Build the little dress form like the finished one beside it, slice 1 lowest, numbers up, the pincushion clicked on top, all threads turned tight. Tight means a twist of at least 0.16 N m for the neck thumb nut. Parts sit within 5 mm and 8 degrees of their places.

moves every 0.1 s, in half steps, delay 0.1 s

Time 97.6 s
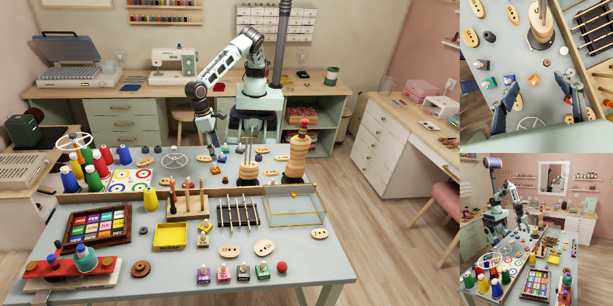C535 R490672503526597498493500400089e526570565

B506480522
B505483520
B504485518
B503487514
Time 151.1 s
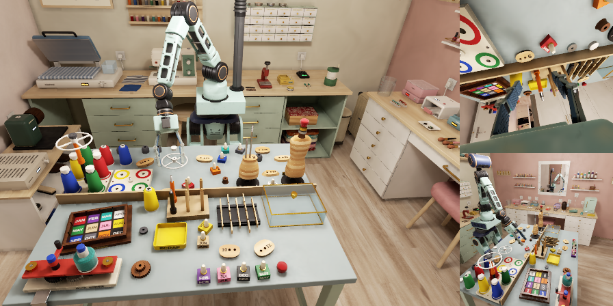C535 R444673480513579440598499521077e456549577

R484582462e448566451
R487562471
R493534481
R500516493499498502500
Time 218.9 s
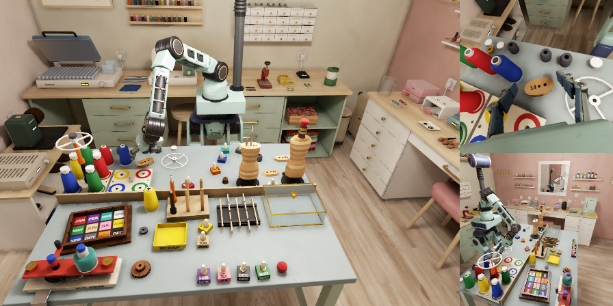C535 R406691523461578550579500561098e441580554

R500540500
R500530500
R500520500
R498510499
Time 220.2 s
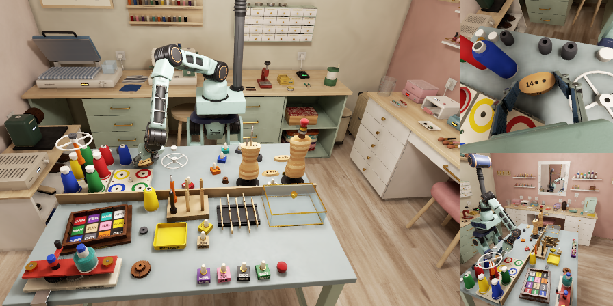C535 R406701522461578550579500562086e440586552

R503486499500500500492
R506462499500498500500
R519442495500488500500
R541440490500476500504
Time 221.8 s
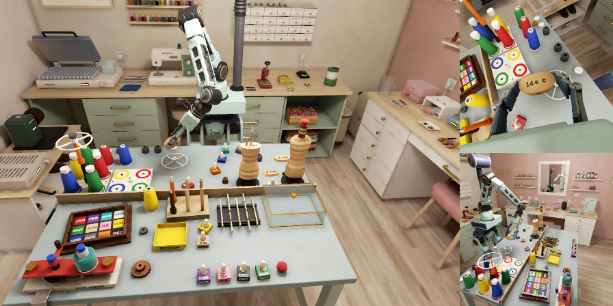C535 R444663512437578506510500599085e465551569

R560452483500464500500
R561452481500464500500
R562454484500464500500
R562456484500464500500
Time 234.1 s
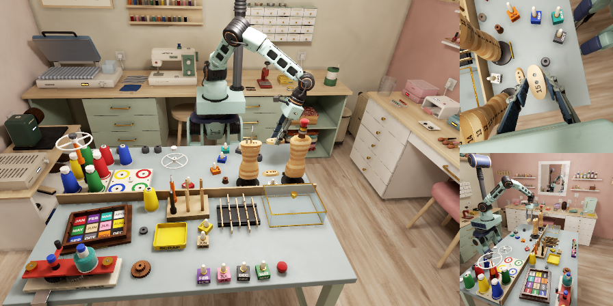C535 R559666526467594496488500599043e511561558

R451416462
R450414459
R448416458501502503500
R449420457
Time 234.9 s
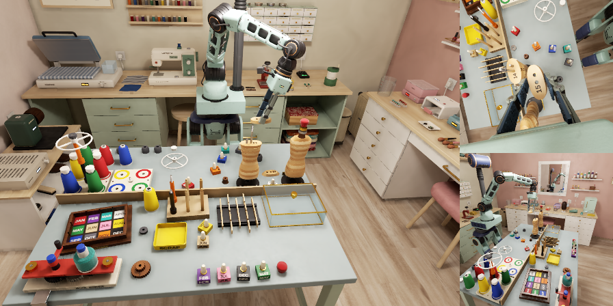C535 R537629506467594496490500600043e496550567

R460454428
R463464427499502502500
R474486444
R487512468499502502500
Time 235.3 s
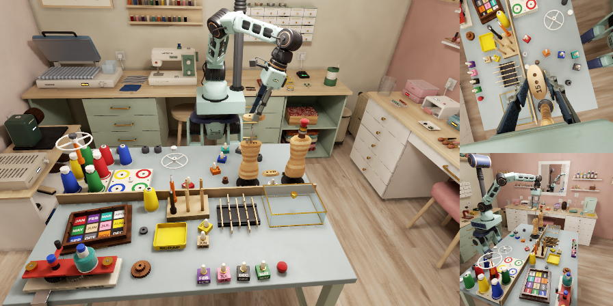C535 R528620491466594497492500600043e495554561

R496522488
hold
hold
hold
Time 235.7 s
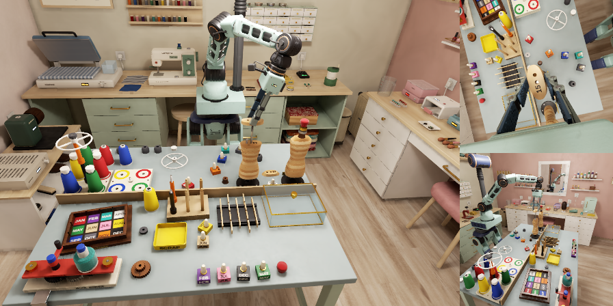C535 R527623488466594497492500600043e496557559

R503506499
R504510500
R503514499
R500516500
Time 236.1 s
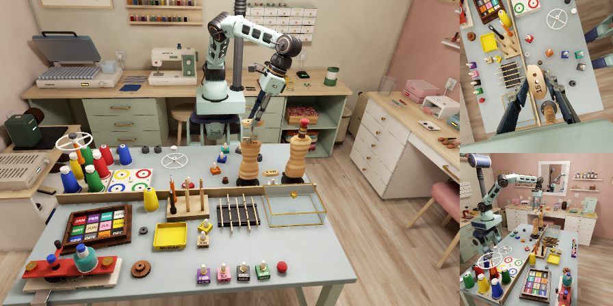C535 R528624488466594497492500600043e496557558

R500520500
R500524500
R498526499
R498524499
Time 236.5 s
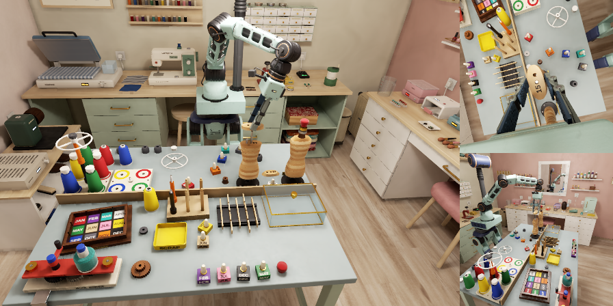C535 R528629488466594497492500600043e496557558

R500518500
R500512500
hold
R502502501
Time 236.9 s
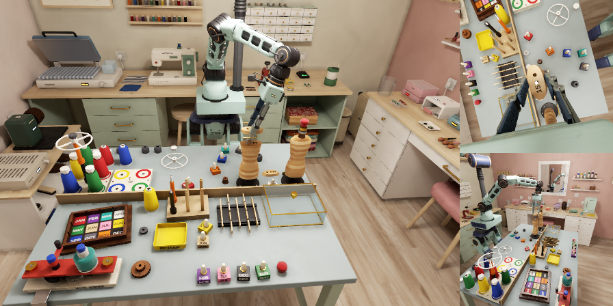C535 R528632488466594497492500600043e495558557

R503500502
R503500502
R503500502
hold
R502502501
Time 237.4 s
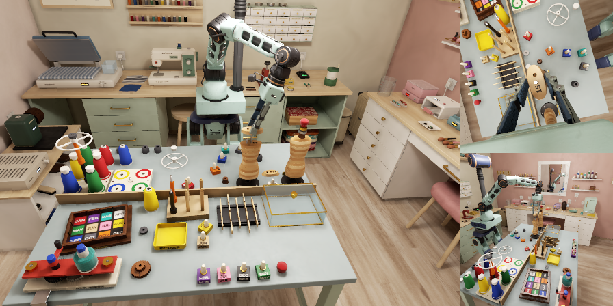C535 R528632488465594497492500600043e495558557

R500504500
hold
hold
hold
R500518500
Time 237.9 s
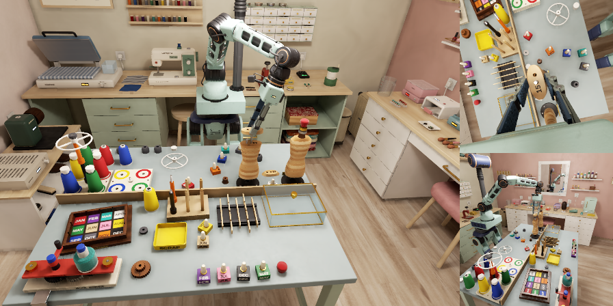C535 R528633488466594497492500600043e495558557

R500534500
R501536498
R500530500
R502528501
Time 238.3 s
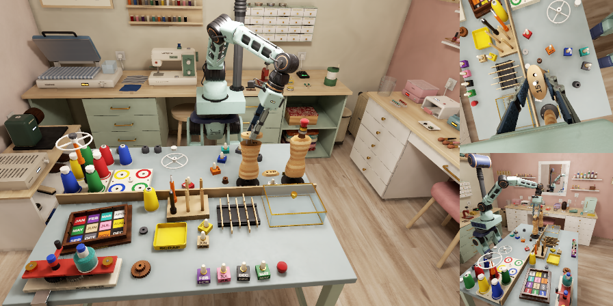C535 R528639488465594497492500600043e495559556

R500528500
R500526500e494508491
R500518500
R500510500
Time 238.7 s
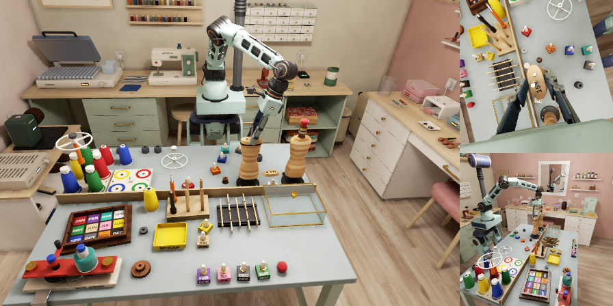C535 R528645488465594497492500600043e495560555

hold
hold
R500500500500500500511
hold
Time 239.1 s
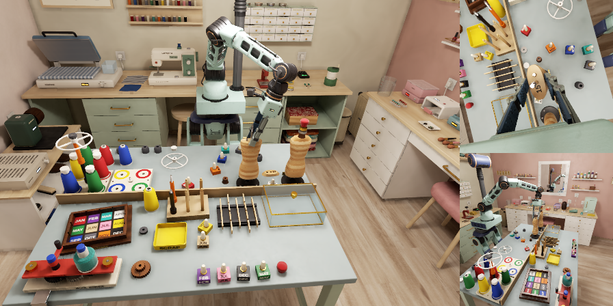C535 R528646488466594497492500600043e494561554

hold
R500500500
R506486499
R516462501
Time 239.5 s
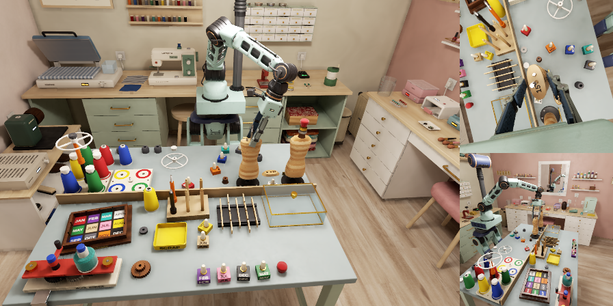C535 R528646488466594497492500600054e494561554

R534464514500498493500
R557494533502496482500
R569530548502496473500
R572556552504496472500
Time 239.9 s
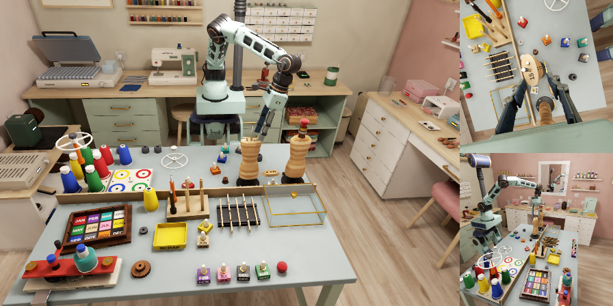C535 R537642493474597497490500600054e495559557

R562572548502498473500
R555584541503498476500e480510487
R545594533504498479500
R534602526503498483500
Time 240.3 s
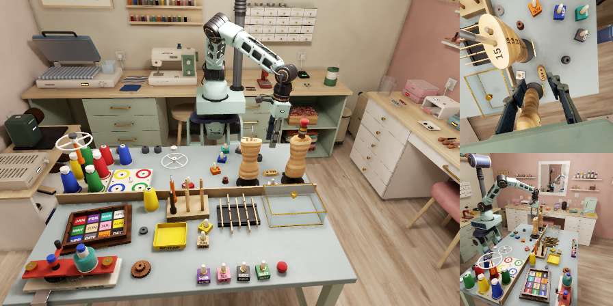C535 R551658503493600499488500599054e492558557

R523604516502498489500
R516606512500498493500
R507596507
R503570502499500497500
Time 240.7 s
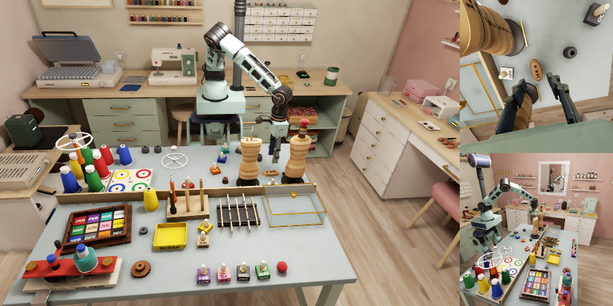C535 R555681507500600500487500599054e493565550

R502544501
R500518500
hold
hold
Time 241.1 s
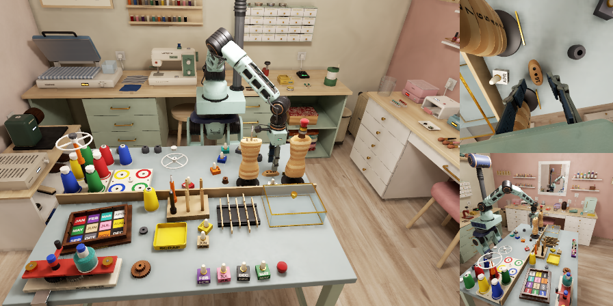C535 R556689507500600500487500599054e494570547

R500500500
R500510500500500500495
R498528499
R498540499e501526484
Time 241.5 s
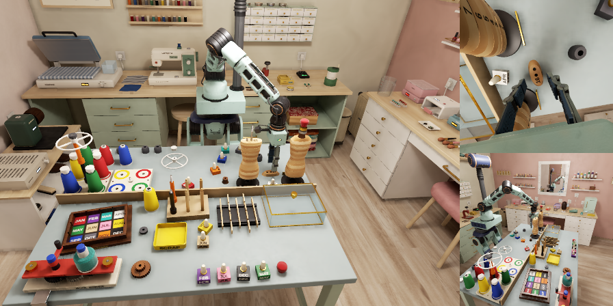C535 R555691507500600500487501599051e494570547

R500544500e503528483
R500536500
R500524500
R500514500
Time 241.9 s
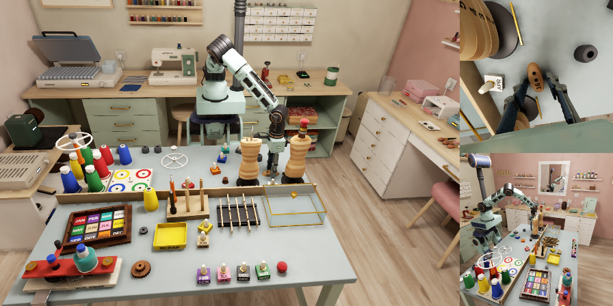C535 R555699507500600500487500599049e495575543

hold
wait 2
R500500500500500500483
hold
hold
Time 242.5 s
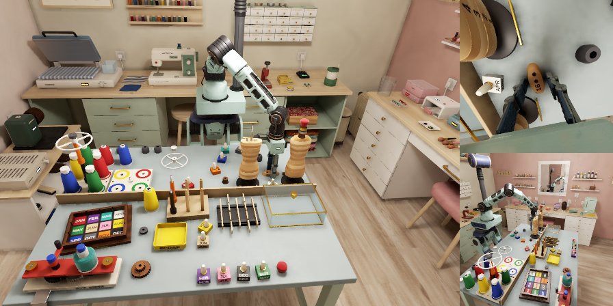C535 R555701507500600500487500599049e496576543

hold
hold
hold
hold
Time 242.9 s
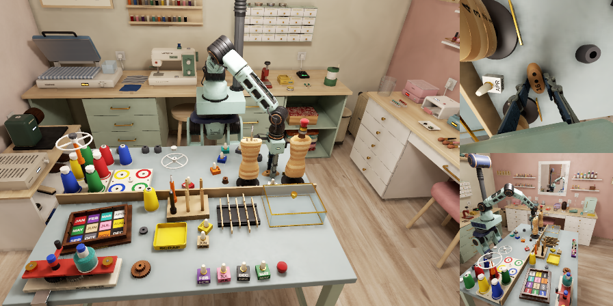C535 R555701507500600500487500599037e496576543

hold
R500486500500500500493
R498460499500500500504
R494432499
R492412495
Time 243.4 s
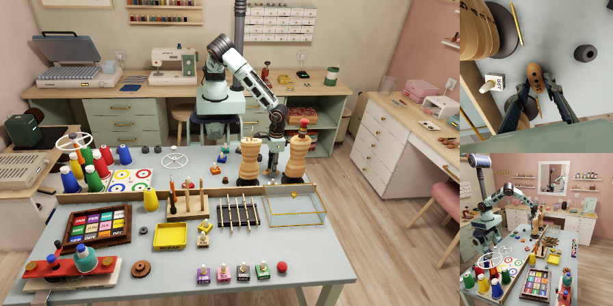C535 R555697507500600499487501599036e495574544

R488400493
R486398492
R486398492
R487398490502502501500e480468528
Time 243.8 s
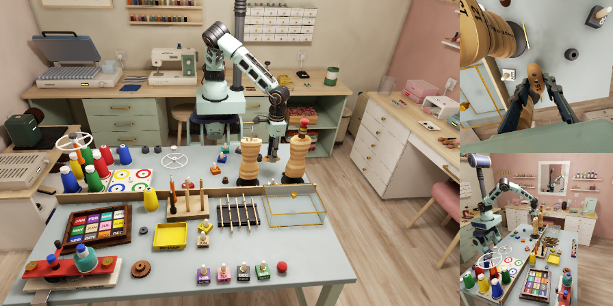C535 R553676505501600499487501599036e490564552

R486398492e480470528
R485400491
R482398487
R481400486
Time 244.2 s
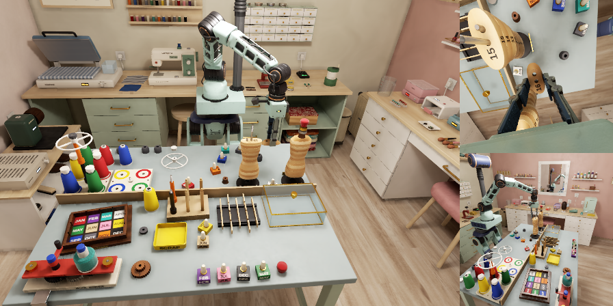C535 R550653503501600500488500599036e486556558

R474402481500502500500
R469404478
R456414473500502500500
R442430461502504501500
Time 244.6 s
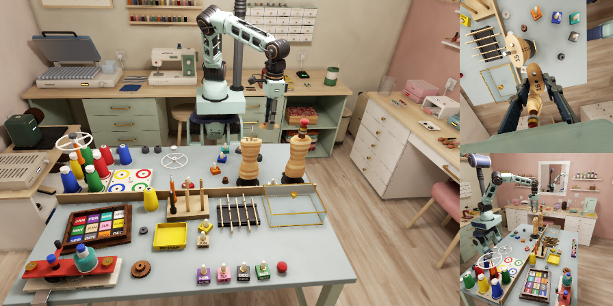C535 R544631499501600499489501599036e484551564

R432454453
R434478454500504500500e478514486
R450500467e480512487
R473518483e486508492
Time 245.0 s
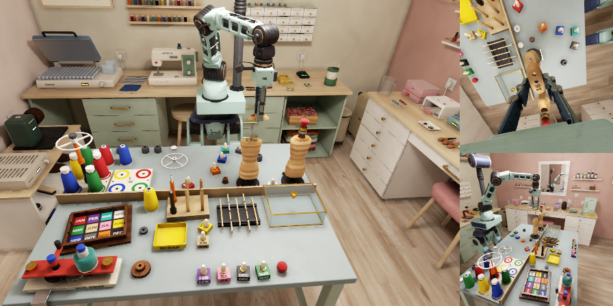C535 R531620490501600500491500600036e480553563

R493522493
R498514499
hold
R500500500
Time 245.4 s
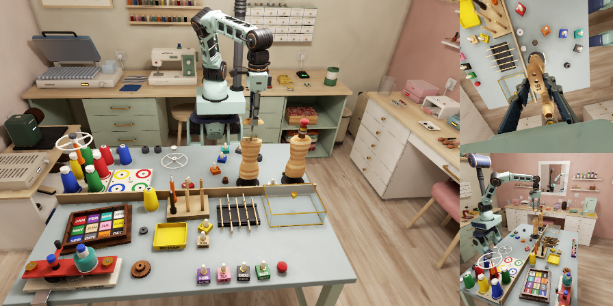C535 R527623488501600500492500600036e478554562

hold
hold
R500504500
R501510498
R501514498
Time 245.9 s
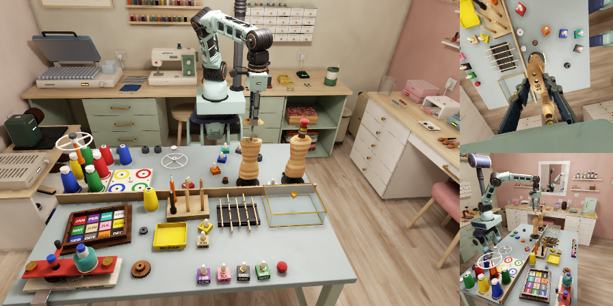C535 R527624488501600500492500600036e478554562

R500516500
R499520502
R498524499
R499524497
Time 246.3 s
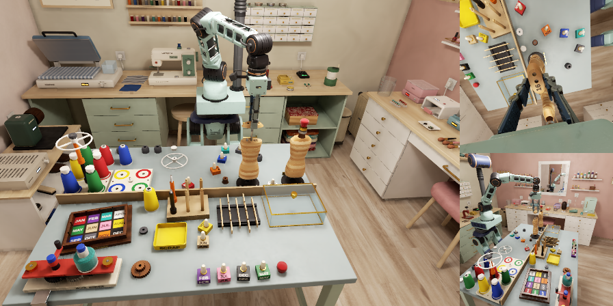C535 R527627488501600500492500600036e478554561

R498524499
R500518500
R500512500
hold
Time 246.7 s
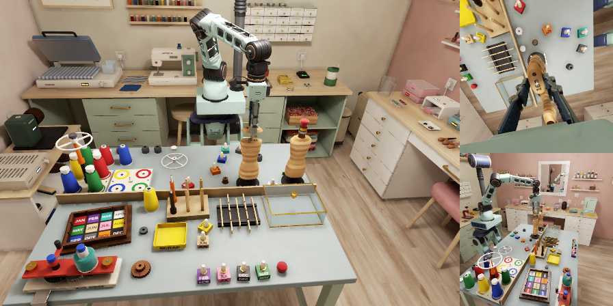C535 R527632488501600500492500600036e477555561

R502502501
R502502501
R502504504
hold
R503502502
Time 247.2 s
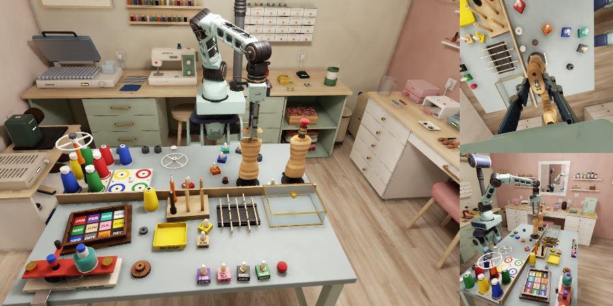C535 R527633488501600500492500600036e477555561

R502500501
R500502500
hold
hold
hold
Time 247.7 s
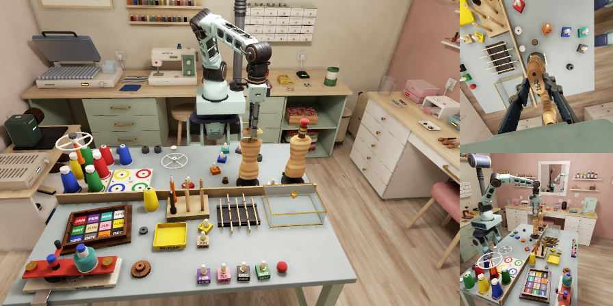C535 R527634488501600500492500600036e477555561

R498516499
R499530497
R499538497
R500536500
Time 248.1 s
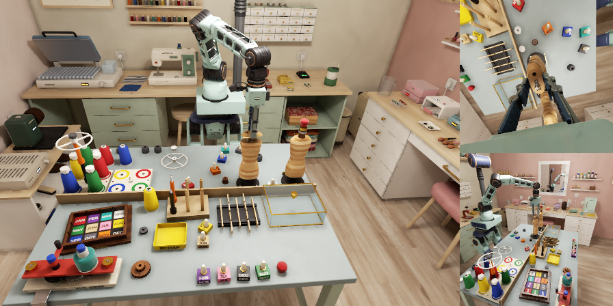C535 R527638488501600500492500600036e477556560

R500528500
R500518500
hold
R500502500
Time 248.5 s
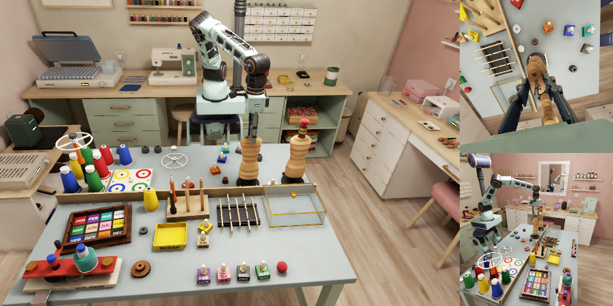C535 R527643488501600500492500600036e477557559

hold
hold
R500500500500502500511
hold
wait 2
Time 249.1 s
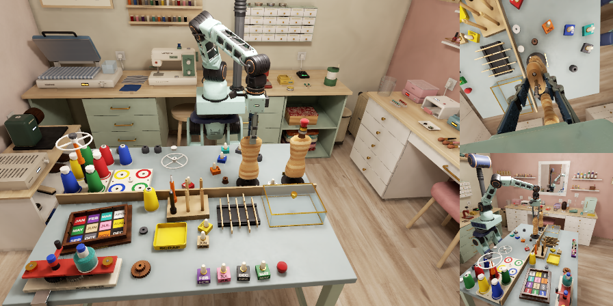C535 R527643488501600500493500600045e477557559

R500484500
R498458499
R477456495499496497500
R441486492501492491500
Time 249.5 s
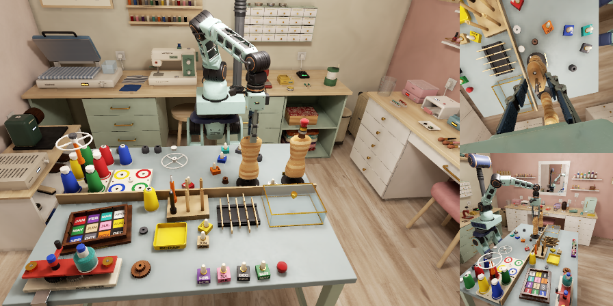C535 R527639488501600500493500600047e477556560

R418524489503488488500e433508505
R421558491504488486500e428520498
R438582497503488488500e436528493
R453598504503488488500
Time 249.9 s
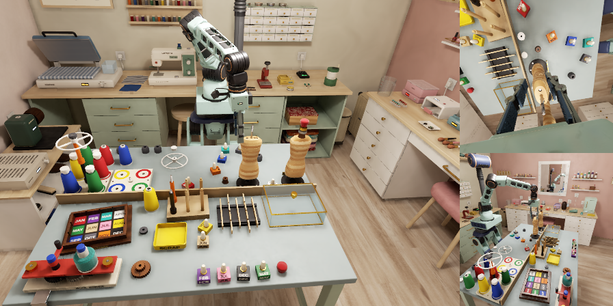C535 R512643486509600501485500599047e465557561

R466604509503488488500
R474606512502490489500
R480606513502490489500
R483608516502490489500
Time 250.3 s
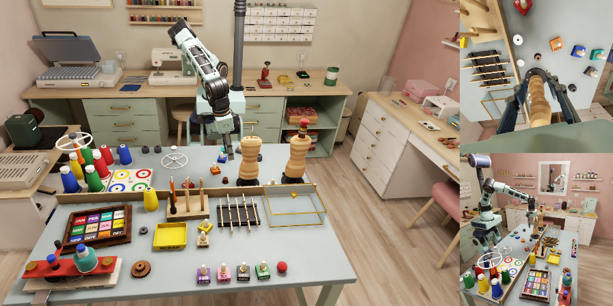C535 R504665488518598505476500597047e454565558

R487596513501492491500
R493572512501494494500
R497542508
R498518503500498500500
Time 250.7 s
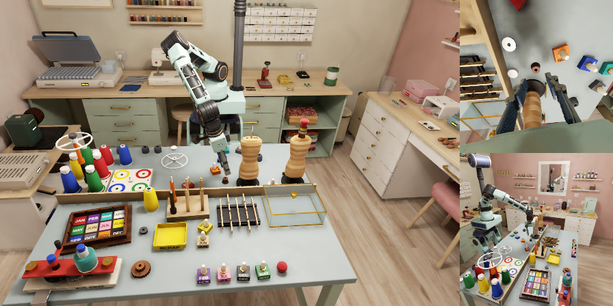C535 R501686491524597508470500595047e447576553

hold
hold
R500518500500500500488
R501536498
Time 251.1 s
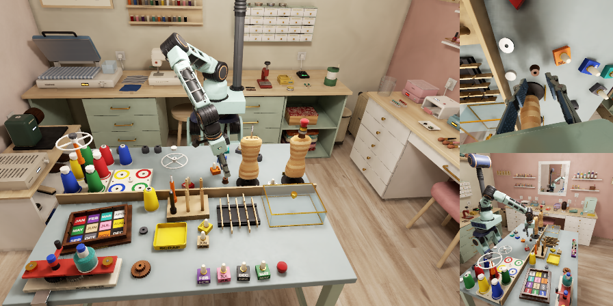C535 R501688491524597508469500595047e447577553

R501544498
R500540500
R500532500
R500520500
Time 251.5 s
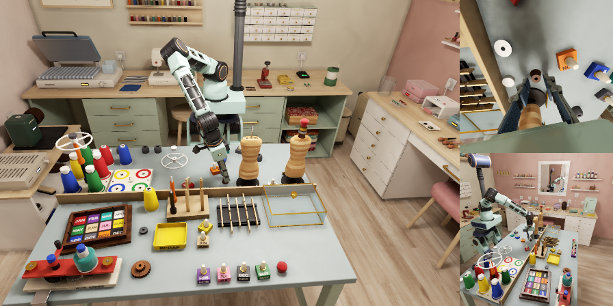C535 R501697491524597508469500595035e447582550

hold
R500502500
hold
hold
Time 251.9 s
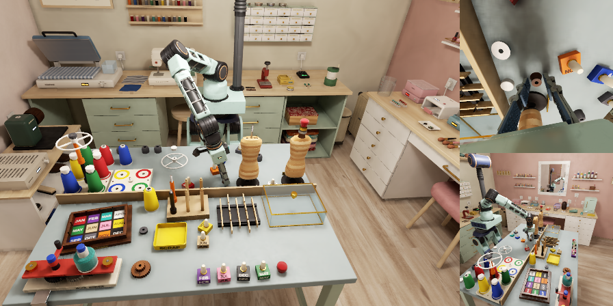C535 R501699491524597508469500595035e447583549

R500500500498500499482
Re492504502
hold
hold
hold
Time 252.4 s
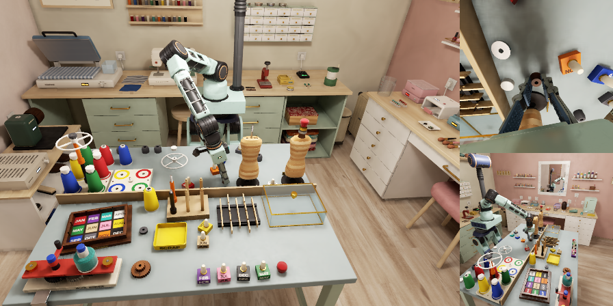C535 R501699491525597507469501595024e446583549

hold
R500496500500502500490
R500474500
R498448499500504500500
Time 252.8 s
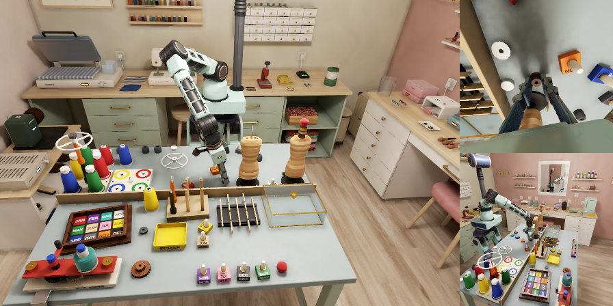C535 R501698491525597507470500595024e446583549

R495422497500512500500
R493406496501522498500
R490398494503528499500
R491398492502528501500
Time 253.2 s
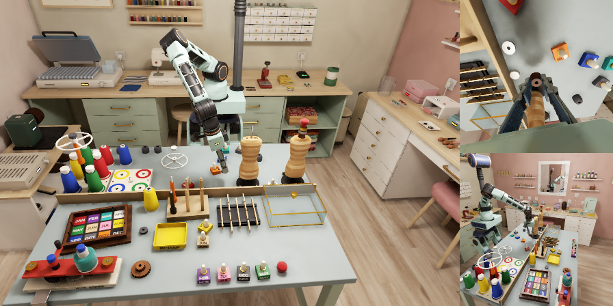C535 R500680490526597504482501598024e446573555

R492400490500530500500
R495400490501532498500
R501400491501532498500e519456538
R509400494502534501500e524458536
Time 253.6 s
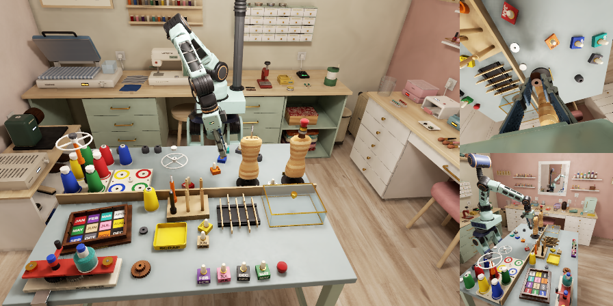C535 R498658488526597498505501600024e450561565

R523404498502536501500
R534412498500534500500
R548418499500534500500
R557426503500536500500
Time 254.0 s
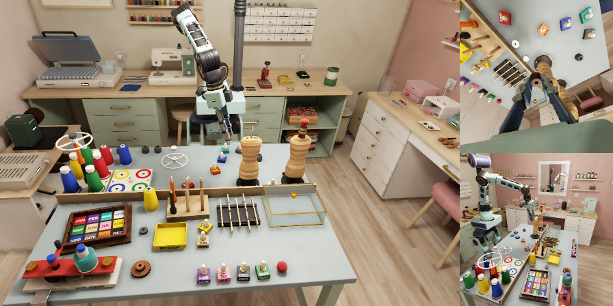C535 R504637487524597491531501595024e457551573

R568434504500536500500
R574438506500536500500
R571446507501532498500
R561458505501528498500
